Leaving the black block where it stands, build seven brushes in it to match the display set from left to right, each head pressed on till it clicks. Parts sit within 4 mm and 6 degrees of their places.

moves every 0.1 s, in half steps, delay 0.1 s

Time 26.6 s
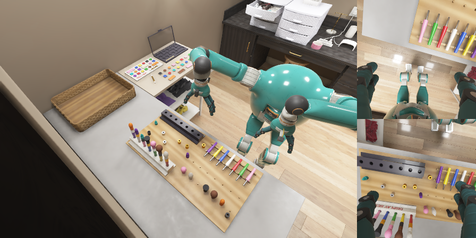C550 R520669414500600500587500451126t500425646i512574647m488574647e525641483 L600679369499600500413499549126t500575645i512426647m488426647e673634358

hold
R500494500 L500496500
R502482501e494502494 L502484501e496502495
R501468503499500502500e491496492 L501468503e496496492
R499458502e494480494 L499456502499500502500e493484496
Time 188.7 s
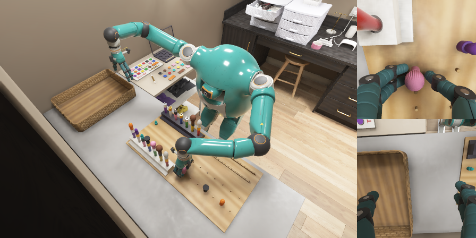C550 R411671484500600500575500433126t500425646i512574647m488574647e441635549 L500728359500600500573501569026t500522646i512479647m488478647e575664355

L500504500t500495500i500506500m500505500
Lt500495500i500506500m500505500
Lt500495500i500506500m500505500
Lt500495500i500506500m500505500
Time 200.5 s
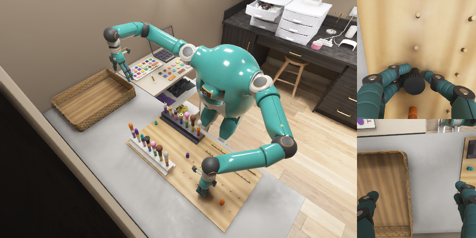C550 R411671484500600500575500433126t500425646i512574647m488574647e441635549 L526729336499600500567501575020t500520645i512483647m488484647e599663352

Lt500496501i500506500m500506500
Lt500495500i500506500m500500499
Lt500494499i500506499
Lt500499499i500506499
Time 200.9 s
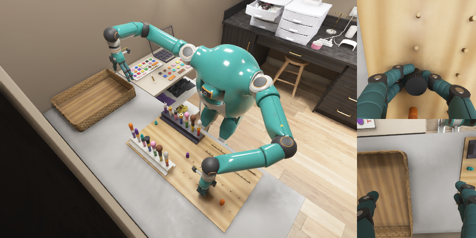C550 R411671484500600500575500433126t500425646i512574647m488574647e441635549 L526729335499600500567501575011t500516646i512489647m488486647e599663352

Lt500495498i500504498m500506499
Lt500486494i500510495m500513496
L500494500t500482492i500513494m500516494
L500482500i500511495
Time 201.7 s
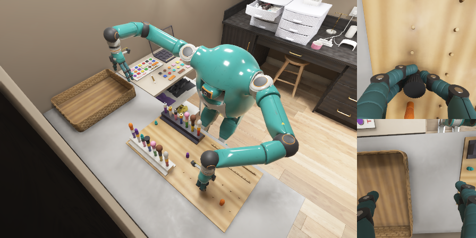C550 R411671484500600500575500433126t500425646i512574647m488574647e441635549 L524721341499600499567501575006t500513645i512494645m488486647e599659352

L475452583
L475456586
L472456586503500500500
L471456588
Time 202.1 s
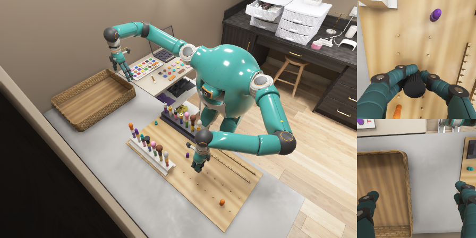C550 R411671484500600500575500433126t500425646i512574647m488574647e441635549 L519711359499600500566501575006t500513645i512494646m488486647e595655352

L474456588503498500500
L474456588
L472456586e448476509
L472458586m500516493
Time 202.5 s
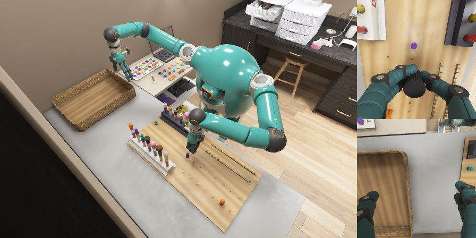C550 R411671484500600500575500433126t500425646i512574647m488574647e441635549 L513701379499600501565500576006t500513645i512494646m488486647e585652353

L474458588
L472456586
L472456586500498500500
L474458588
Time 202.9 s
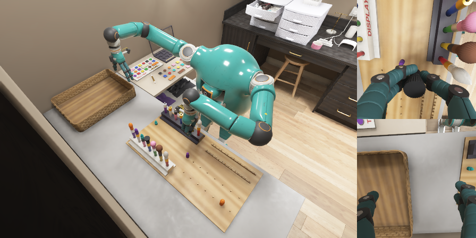C550 R411671484500600500575500433126t500425646i512574647m488574647e441635549 L507691399499600501565500576006t500513645i512494646m488486647e571647357

L474458588
L471460588503498500500
L471470591
L472486593e435476550
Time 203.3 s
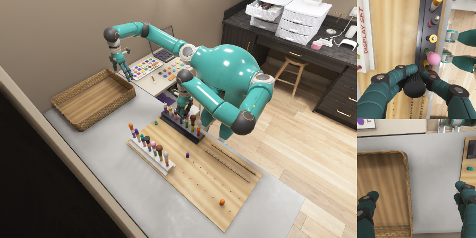C550 R411671484500600500575500433126t500425646i512574647m488574647e441635549 L502683418500600502564499577006t500513645i512494646m488486647e556641365

L476514579
L484550554
L493566528m500517493
L498560509502500501500i500507497
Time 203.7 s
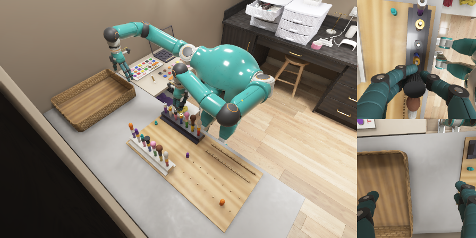C550 R411671484500600500575500433126t500425646i512574647m488574647e441636549 L497689434500600502564499577006t500513645i512494646m488486647e544640374

L500540500
L500518500
hold
hold
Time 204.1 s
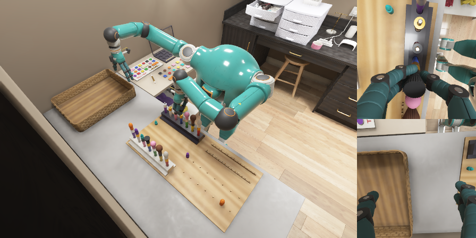C550 R411670484500600500575500433126t500425646i512574647m488574647e441635549 L497696434499600502564499577006t500513645i512494646m488486647e543645374

hold
L500500500492500494500
L499500502486500491500
L497502503489500494500
L500506500
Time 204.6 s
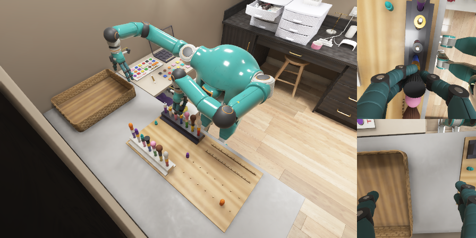C550 R411670484500600500575500433126t500425646i512574647m488574647e441635549 L497696434502600499564500577006t500513645i512494646m488486647e540644376

L500506500
L500508500
L500508500
L500508500
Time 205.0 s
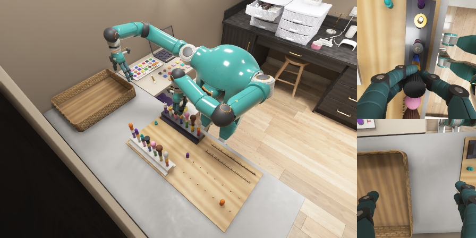C550 R411671484500600500575500433126t500425646i512574647m488574647e441635549 L497697434504600496564501577006t500513645i512494646m488486647e540644377

hold
hold
hold
L500506500
L500510500498500499500
